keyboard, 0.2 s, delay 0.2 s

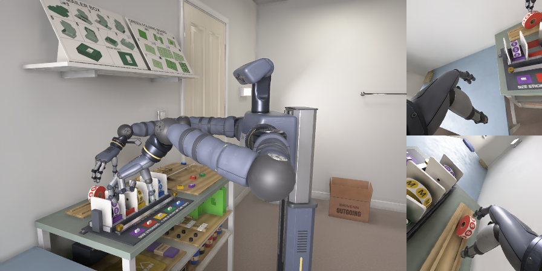R -432 373 1162, -16 99 1, -47 -7 -88, 87, tips 15 -4 125, 23 98 126, 6 98 125, -10 40 66, -21 39 59. L -199 299 739, 0 100 0, 100 0 2, 90, tips 15 6 124, 24 -99 125, 7 -99 125, -10 -40 66, -21 -39 60. Base. Camera 492, 0 16 99, 100 0 0

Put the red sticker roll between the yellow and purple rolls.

R> a5 f2 s6 q2 x1 L> x1
